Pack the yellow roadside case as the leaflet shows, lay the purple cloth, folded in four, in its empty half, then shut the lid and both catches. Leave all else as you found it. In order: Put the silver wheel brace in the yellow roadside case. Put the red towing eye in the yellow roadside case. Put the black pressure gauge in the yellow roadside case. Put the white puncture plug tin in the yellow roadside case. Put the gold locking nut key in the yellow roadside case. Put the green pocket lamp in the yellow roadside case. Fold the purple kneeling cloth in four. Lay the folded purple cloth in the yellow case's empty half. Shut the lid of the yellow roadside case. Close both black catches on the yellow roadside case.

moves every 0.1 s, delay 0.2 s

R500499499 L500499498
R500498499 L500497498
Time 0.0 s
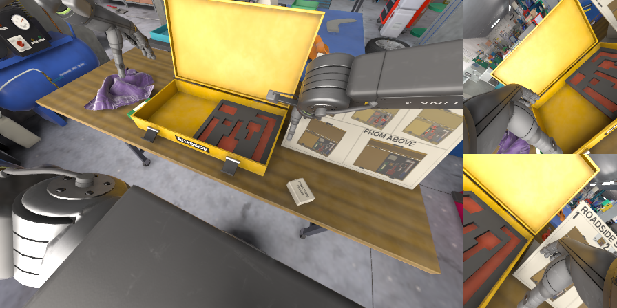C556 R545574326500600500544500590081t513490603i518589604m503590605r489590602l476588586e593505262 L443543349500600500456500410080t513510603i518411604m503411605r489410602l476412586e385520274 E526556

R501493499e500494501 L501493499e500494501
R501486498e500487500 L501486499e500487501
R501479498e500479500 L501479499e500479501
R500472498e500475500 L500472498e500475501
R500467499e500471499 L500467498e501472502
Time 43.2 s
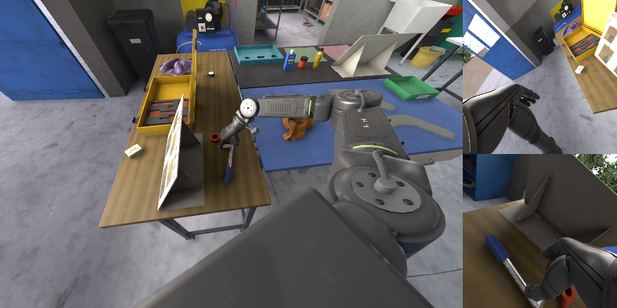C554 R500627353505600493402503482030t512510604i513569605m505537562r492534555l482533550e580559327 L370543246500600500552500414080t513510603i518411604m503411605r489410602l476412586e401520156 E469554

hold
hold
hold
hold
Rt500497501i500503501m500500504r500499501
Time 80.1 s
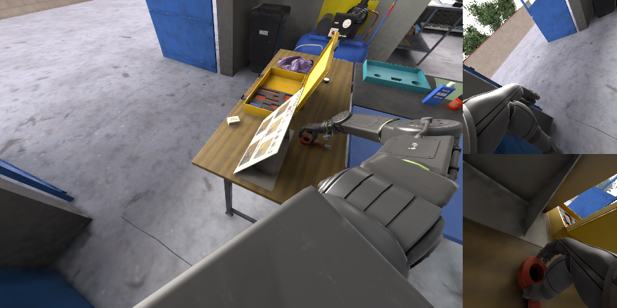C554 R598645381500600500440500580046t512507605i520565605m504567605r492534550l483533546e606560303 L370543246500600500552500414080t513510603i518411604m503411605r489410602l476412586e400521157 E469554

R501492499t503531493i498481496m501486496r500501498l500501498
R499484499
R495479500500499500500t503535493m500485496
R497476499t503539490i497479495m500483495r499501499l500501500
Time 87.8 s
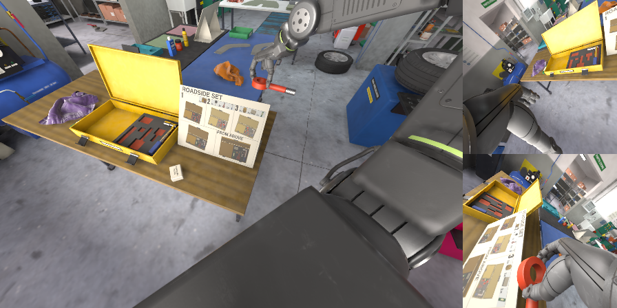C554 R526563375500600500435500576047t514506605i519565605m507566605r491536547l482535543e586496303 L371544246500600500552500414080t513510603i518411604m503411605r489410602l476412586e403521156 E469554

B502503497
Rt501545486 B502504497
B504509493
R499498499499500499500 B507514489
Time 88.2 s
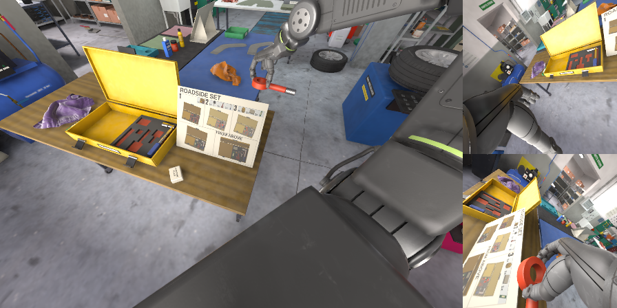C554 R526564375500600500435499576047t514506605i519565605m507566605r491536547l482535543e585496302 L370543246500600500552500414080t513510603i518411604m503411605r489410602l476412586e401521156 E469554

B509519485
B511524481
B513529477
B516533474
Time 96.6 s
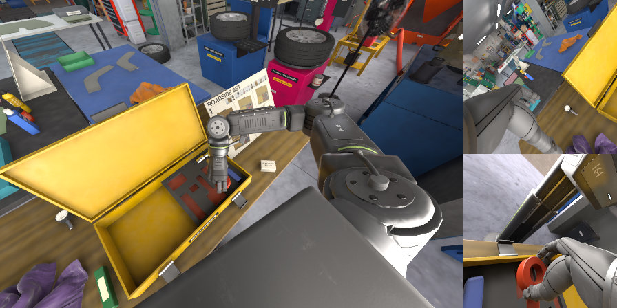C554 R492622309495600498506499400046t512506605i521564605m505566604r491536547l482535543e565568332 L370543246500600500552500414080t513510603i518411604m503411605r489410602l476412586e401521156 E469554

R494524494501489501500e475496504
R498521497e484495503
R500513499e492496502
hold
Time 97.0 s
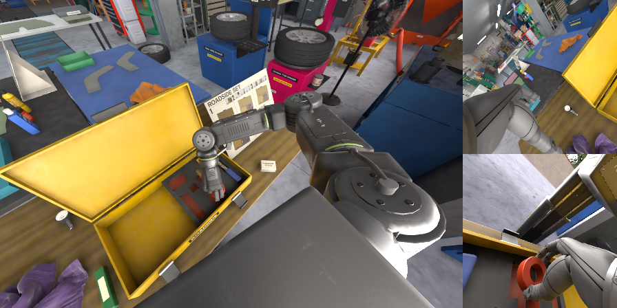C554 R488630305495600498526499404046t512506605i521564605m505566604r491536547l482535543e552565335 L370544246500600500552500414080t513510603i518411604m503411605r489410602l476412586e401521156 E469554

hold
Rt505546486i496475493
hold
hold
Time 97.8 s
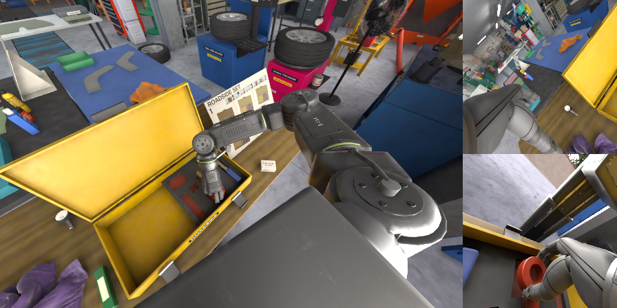C554 R487632305495600498527499404046t513506605i520564605m505566604r491536547l482535543e549564336 L370543246500600500552500414080t513510603i518411604m503411605r489410602l476412586e401521156 E469554

R499507500e492496501
R498503502e492493502
R499503502501500501500e493492502
R501506500502500502500t502540489i498479494m501483494e496493502
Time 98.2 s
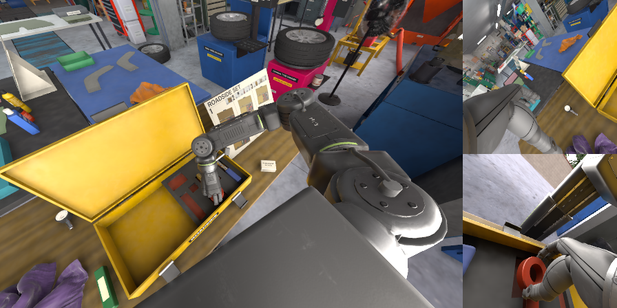C554 R486636304496600497526498404046t513506605i519564605m505566604r491536547l482535543e547564336 L370544246500600500552500414080t513510603i518411604m503411605r489410602l476412586e401521156 E469554

R501506500t500518498i499491498m501493498
R501504500502500502500t500499500i499500500m499500500
Rt500499500i500501500m499500500
Rt500498500i499501500m500501500
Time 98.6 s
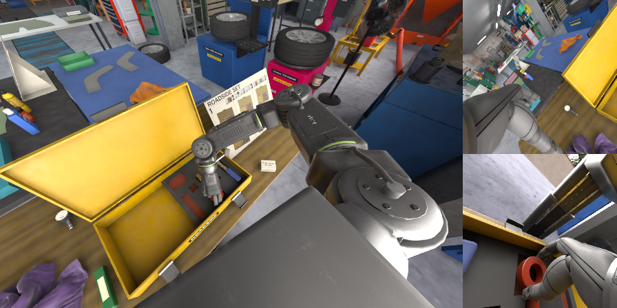C554 R486637305495600498526499404048t514506605i520566605m505567605r491536547l482535543e545562337 L370543246500600500552500414080t513510603i518411604m503411605r489410602l476412586e401521157 E469554

Rt500498500i500501500m500501500
Rt500496499i500503500m500504500r500500501
Rt500495499i500510500m500510500l500499503
Rt499497500i500512500r500498505
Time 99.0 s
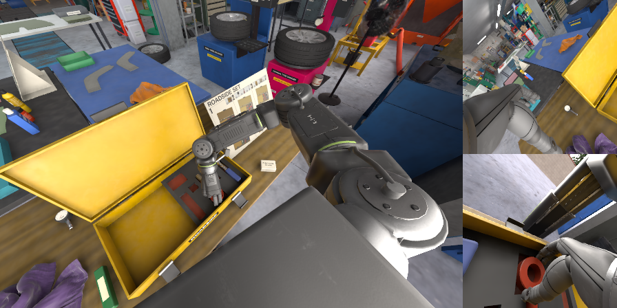C554 R486637305494600499526501404053t513503605i520568605m504569605r491536547l482535543e545561337 L370543246500600500552500414080t513510603i518411604m503411605r489410602l476412586e401521157 E469554

Rt499500500i500511499m501504500r500499503l501498503
Rt499502500i500502499r500499505l501499504
Rt500503500i500497500r500499504
Rr500499504
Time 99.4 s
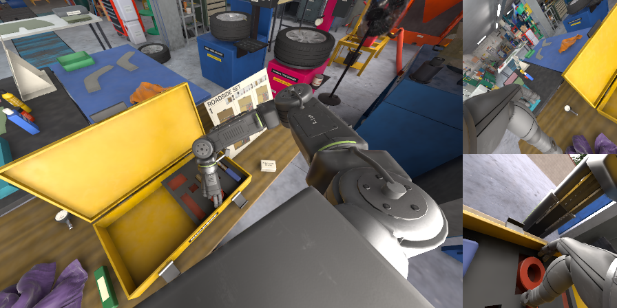C554 R486637305494600499526501403066t513500604i520580605m505577605r492535551l482533547e545561337 L370543246500600500552500414080t513510603i518411604m503411605r489410602l476412586e401521157 E469554

Rr500500502l500500501
Rr500500501l500500501
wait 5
R502500500
hold
hold
hold
hold
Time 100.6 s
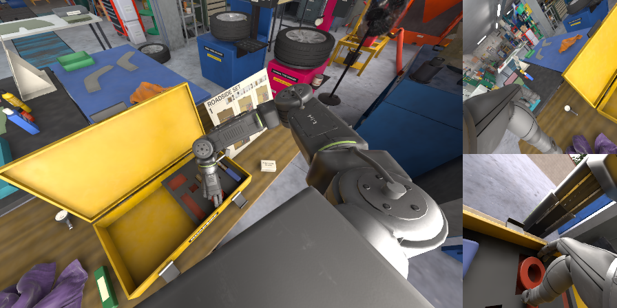C554 R486637305494600499526501403062t513502604i520576605m505577605r492534555l482533550e545561337 L370543246500600500552500414080t513510603i518411604m503411605r489410602l476412586e401521157 E469554

Lr500504501
Li501500500m501500500r500524499l501513505
Li502500500r501550481l504539502
Lm502500500r502549460l506553481
Lr502527457l504538461
Ll502515465
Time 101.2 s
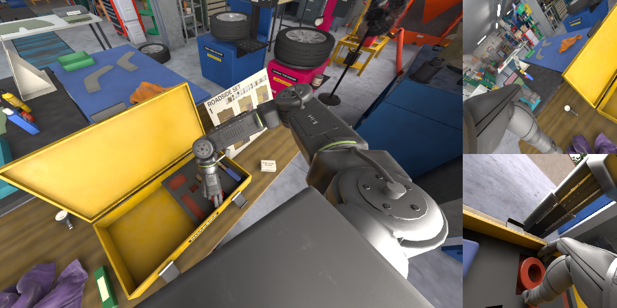C554 R486637305494600499526501403062t513502604i520576605m505577605r492534555l482533550e545561337 L370543246500600500552500414080t513510603i519411604m504411605r489439599l478430591e401521157 E469554

Ll500500482
Ll501500497
R501496500i501499500 L501502500t500496501i500507501m500504500r500500499l501500498
R501489499 L500510502500501500500t500490501i500513501m500510500
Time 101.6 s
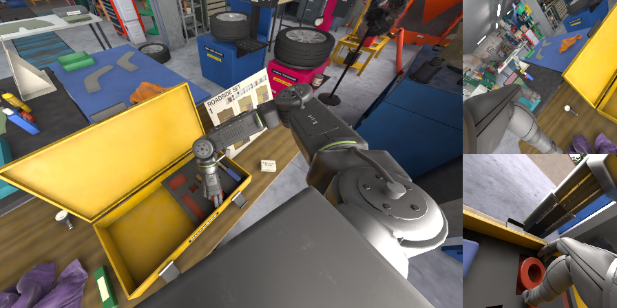C554 R486637305494600499526501403062t513502604i520576605m505577605r492534555l482533550e545561337 L370543246500600500552500414080t513511603i520411604m505411605r491466557l482468552e401521157 E469554

R502477500500502500500 L498522505500503500500t500489501i500512500m500512500l500499498
R505465503500506500500 L495539510500505500500t500494500i500504500m500510500
R511459508500513499500i499500500 L493555514500507500500t500495500i500502500m500505500
R517465515499523499500e540479498 L491569517500508500500i500503500m500501500
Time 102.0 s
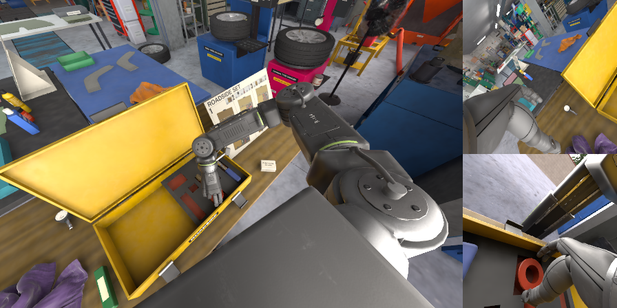C554 R486634305494600499526501403062t513502604i521576605m505577605r492534555l482533550e546560337 L370546247500600500551500414067t513502605i520423605m505420605r491466556l482467550e400522157 E469554

R523475521499531499500 L490578519500510501500t500484500i500509500m500506499r500500498l500500499
R526484524499536499500 L489583520500510501500t500497500i500501500m500501500r501500500l501500500
R527487525499538499500 L488585521500511501500t500502500i500497500
R528488525499538499500 L487585523500511501500r500500501l500500501
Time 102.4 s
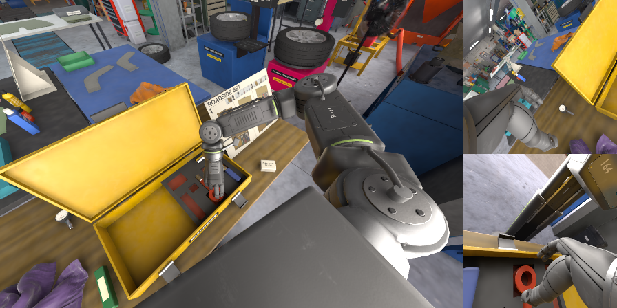C554 R491623309495600500505500400062t513502604i520576605m505577605r492534555l482533550e558554337 L367567252501600500543500410055t513494605i520428605m505426605r491466555l482467550e396526159 E469554

R528488525499538499500 L485584526500513501500i500498500
R528489525499538498500 L482581531500515501500
R527489525499538498500 L477577537500518501500
R527489525499538498500 L473572544500522501500
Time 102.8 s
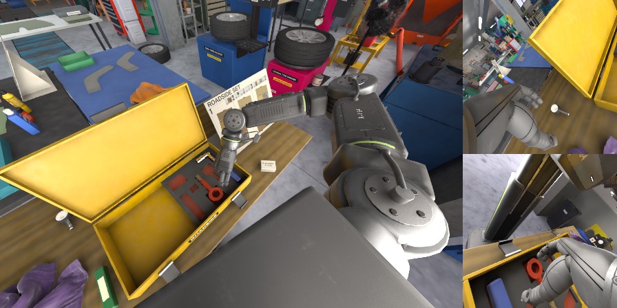C554 R499619317496600501463500407062t513502604i520576605m505577605r492534555l482533550e576552331 L362594260501600500531500405057t513496605i520425605m505426605r492466556l482467550e388537167 E469554

R527489526499538499500 L471566549501524501500
R527489526499538499500 L471558549501524501500
R527489525499538500500 L475548544501521500500
R526489523499536500500 L482535535500516500500
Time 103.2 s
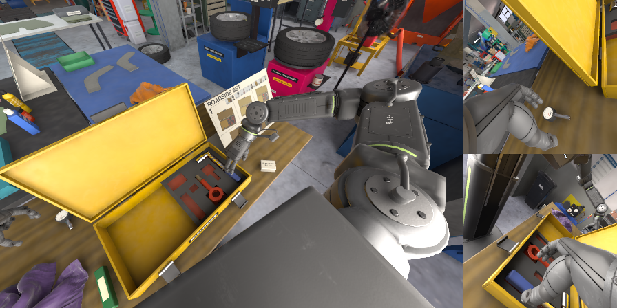C554 R508616326499600501427500431062t513502604i520576605m505577605r492534555l482533550e591550322 L353618273500600500509499400058t513496605i520425605m505425605r492466556l482467550e382560183 E469554

R523490520499532500500 L489523524500511501500
R518492516499525499500 L494512513
R513494510500517499500 L497505506501503501500
hold
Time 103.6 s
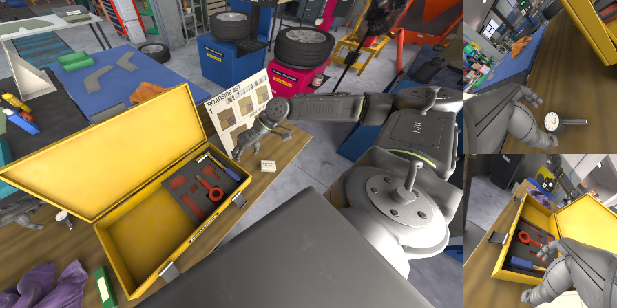C554 R516612333499600500406499466062t513502604i520576605m505577605r492534555l482533550e601548312 L346632285501600500489500401058t513496605i520425605m505425605r492466556l482467550e382575203 E469554

R503498502500504500500
hold
hold
R501500499 L501499499
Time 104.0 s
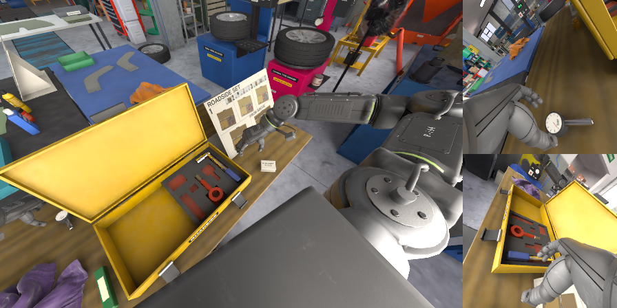C554 R519611336500600500402500481062t513502604i520576605m505577605r492534555l482533550e604548309 L345633287500600500486500401058t513496605i520425605m505425605r492466556l482467550e383576206 E469554

hold
L501503499
L501509500
L501517501
L501522501
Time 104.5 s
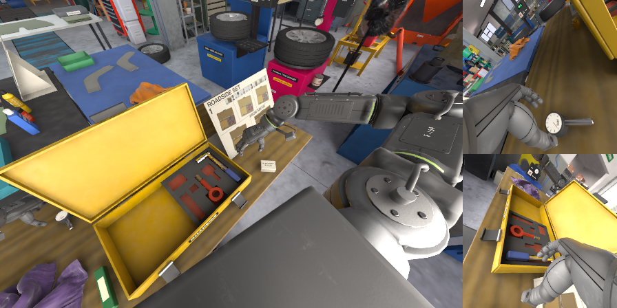C554 R519611337500600500402500481062t513502604i520576605m505577605r492534555l482533550e604548309 L345634287500600500486500401058t513496605i520425605m505425605r492466556l482467550e383576206 E469554

L500523500
L500521500
L501514499
L501508499
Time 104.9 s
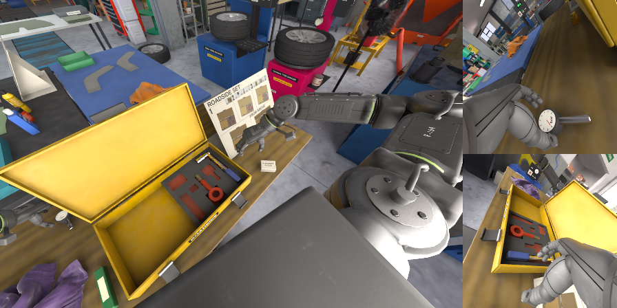C554 R519611336500600500402500481062t513502604i520576605m505577605r492534555l482533550e604548308 L345641288500600500486500401058t513496605i520425605m505425605r492466556l482467550e384579208 E469554

hold
Lt500499500i500501500m500502500
Lt500496500i500505500m500505500
Lm500505500
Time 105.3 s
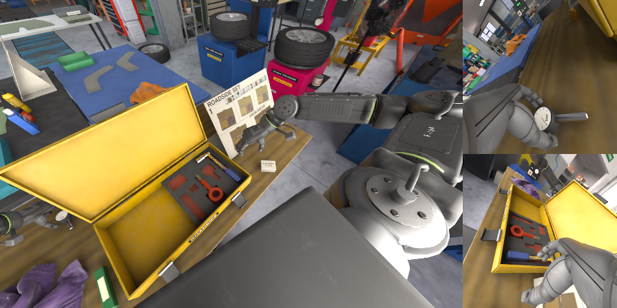C554 R519611336500600500402500481062t513502604i520576605m505577605r492534555l482533550e604548308 L345644288500600500486500401058t513496605i520425605m505426605r492466556l482467550e385581209 E469554

Lt500496500i500505500m500505500
Lt500496500i500505500m500505500
Li500505500m500505500
Lt500496500i500505500m500505500
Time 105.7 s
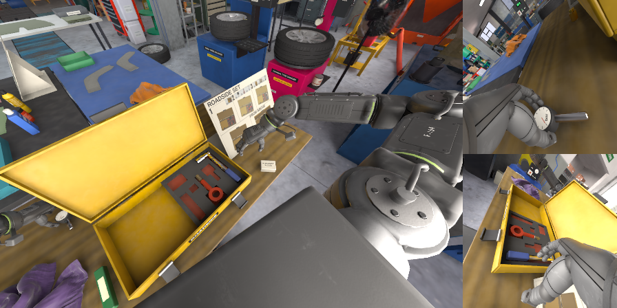C554 R519611336500600500402500481062t513502604i520576605m505577605r492534555l482533550e604548308 L345644288500600500486500401048t513492605i520431605m505431605r492466556l482467550e385581210 E469554

Lt500496500i500505500m500505500
Lt500501500i500505500m500501500
Lt500498500i500501500m500501500
Lt500491499i500502500m500503499r500500499l500500499
Lt501485498i500504499m500506498r500500497l501500498
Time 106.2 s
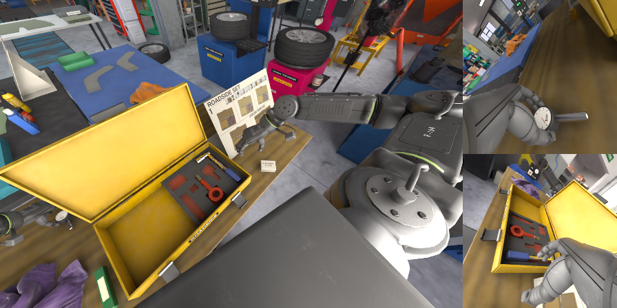C554 R519611336500600500402500481062t513502604i520576605m505577605r492534555l482533550e604548308 L345644288500600500486500401041t513490605i520437606m505436606r492466556l482467550e385581210 E469554

Lt501483498i499506499m500507498
Lt501483497i499509498m500509497l501500498
Lm500509498r500500498l501500498
Lr500500498
Lr500500498l500500498
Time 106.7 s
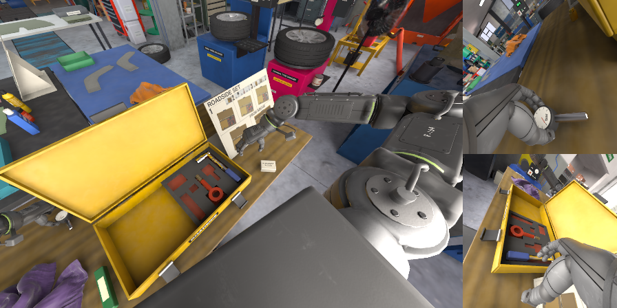C554 R519611336500600500402500481062t513502604i520576605m505577605r492534555l482533550e604548308 L345644288500600500486500401038t513488605i520437605m505437605r492466553l483467547e385581209 E469554

hold
Lr500500498l500500498
hold
Lr500500498l500499498
L501498499
hold
Lr500499499l500499499
L501498499
hold
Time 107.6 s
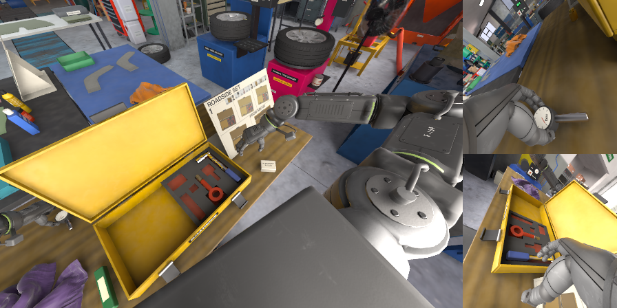C554 R519611336500600500402500481062t513502604i520576605m505577605r492534555l482533550e604548308 L345644288500600500486500401038t513488605i520437605m505437605r492466549l482466544e385581209 E469554

hold
L501490499r499499499
L501480498
L504466494e492482482
L511457486
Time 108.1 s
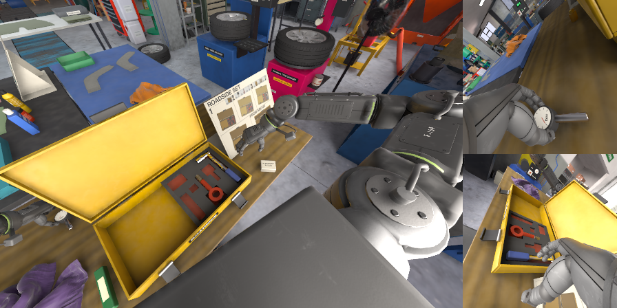C554 R519611336500600500402500481062t513502604i520576605m505577605r492534555l482533550e604548308 L346642288500600500486500401038t513488605i520437605m505437605r491465547l482465543e385581209 E469554

L523456471
L537460457
L550468448
L559476446
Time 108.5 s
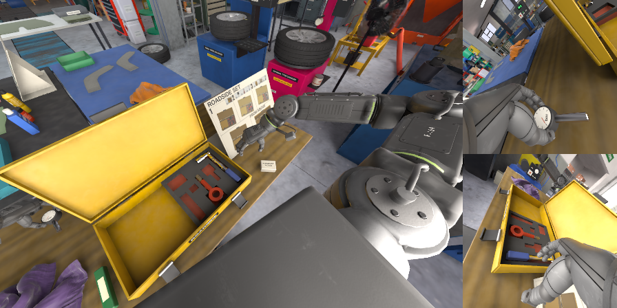C554 R519611336500600500402500481062t513502604i520576605m505577605r492534555l482533550e604548308 L350630282499600500486500401038t513488605i520437605m505437605r491465547l482465543e382574199 E469554

L565483447
L569488450
L573491456
L577493465
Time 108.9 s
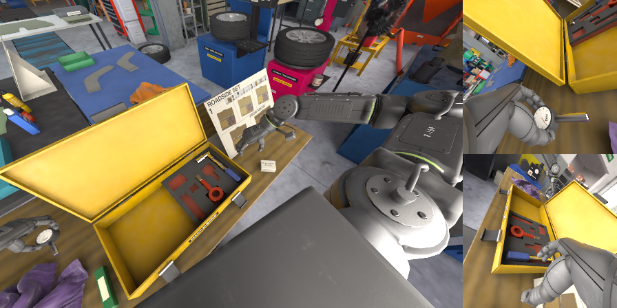C554 R519611337500600500402500481062t513502604i520576605m505577605r492534555l482533550e604548309 L367622266499600501487501401038t513488604i520437605m505437605r491465547l482465543e383557178 E469554

L581496484499501499500
L583498504
L580500528
L573500545501500499500
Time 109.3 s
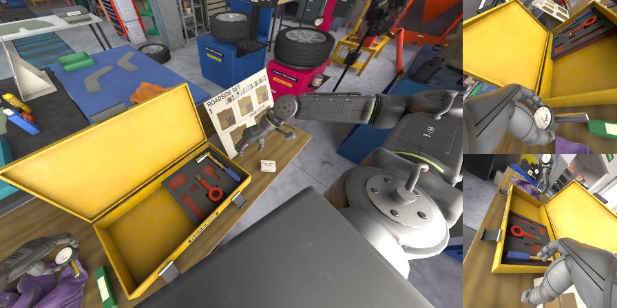C554 R519611337500600500402500481062t513502604i520576605m505577605r492534555l482533550e604548309 L391620256499600500486499401038t513488604i520437605m505437605r491465547l482465543e386539169 E469554

L568501557e491592548
L565501561t502484498r500499500
L565501563
L565501563501501500500
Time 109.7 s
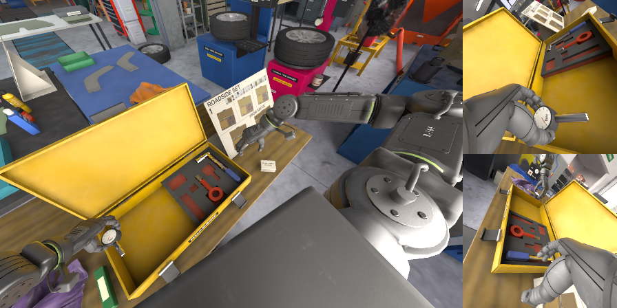C554 R519611337500600500402500481062t513502604i520576605m505577605r492534555l482533550e604548309 L415621270500600499486499401038t513488605i520437605m505437605r491465547l482465543e384559177 E469554

L565501564501502500500
L564501565501503500500e527542594
L563501566501503500500e525519596
L562502566501504501500e524500595
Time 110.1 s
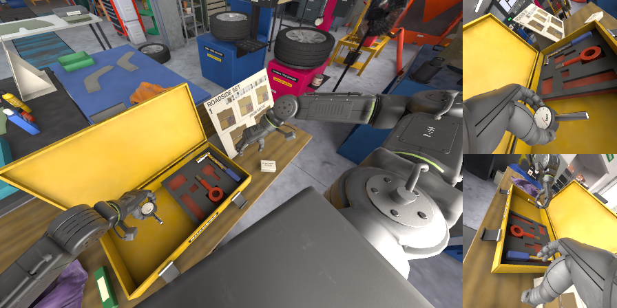C554 R519611337500600500402500481062t513502604i520576605m505577605r492534555l482533550e604548309 L436622290500600500485500401038t514488605i520438605m505437605r491464547l482465543e388586202 E469554

L561502565501504501500e529492591
L560502564501504501500e535487584
L558502562501504500500e542489574
L554503558501504500500e546492562
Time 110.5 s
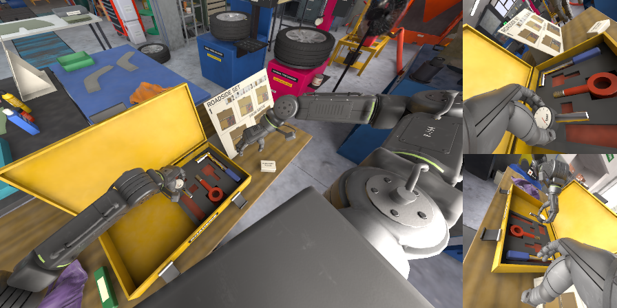C554 R519611336500600500402500481062t513502604i520576605m505577605r492534555l482533550e604548308 L456623312499600500481500402038t514488605i520438605m505437605r491464547l482465543e397591233 E469554

L543508546e542498544
L531514533e534502528
L517519519501501499500
L507521508t500483497
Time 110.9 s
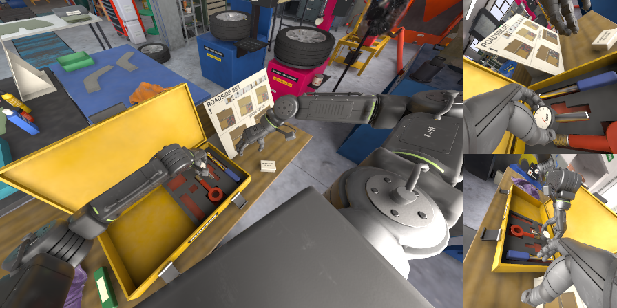C554 R519611336500600500402500481062t513502604i520576605m505577605r492534555l482533550e603548308 L473625330499600500477499403038t514488605i520438605m505437605r491464547l482465543e410588255 E469554

L501517502
L500510499
hold
L500500498501500500500
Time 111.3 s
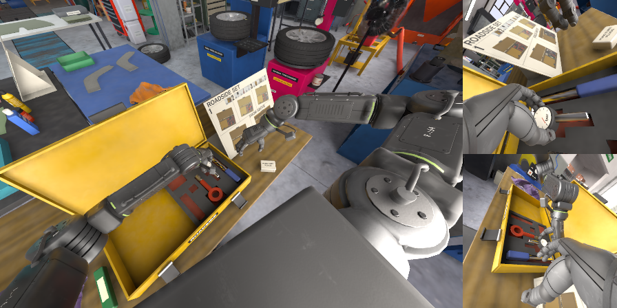C554 R519611336500600500402500481062t513502604i520576605m505577605r492534555l482533550e604548308 L476631334499600500477500403038t513488605i520438605m505437605r491464547l482465543e416590258 E469554

hold
hold
L499499499
L499500500
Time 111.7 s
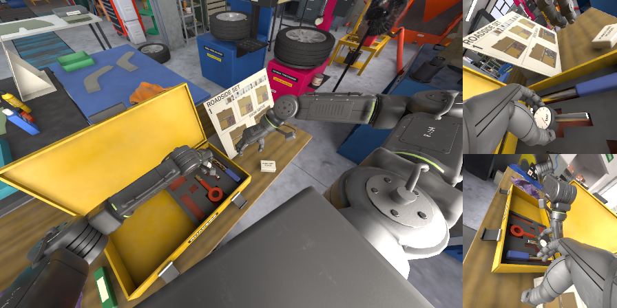C554 R519611336500600500402500481062t513502604i520576605m505577605r492534555l482533550e603548308 L476632333499600501477501403038t513488605i520438605m505437605r491464547l482465543e416590257 E469554

L498503501499501500500
L499505501
L499507501
L499509500
L499510499
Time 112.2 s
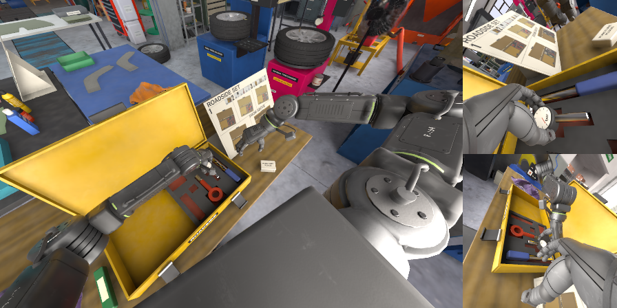C554 R519611336500600500402500481062t513502604i520576605m505577605r492534555l482533550e603548308 L476633334499600500476500403038t513488605i520438605m505437605r491464547l482465543e417590257 E469554

L499510499t500492499i499504499m500504499
Lt500501500i500501500m500501500
Li500499500m500499500
L500500498t500501500i500498500m500498500
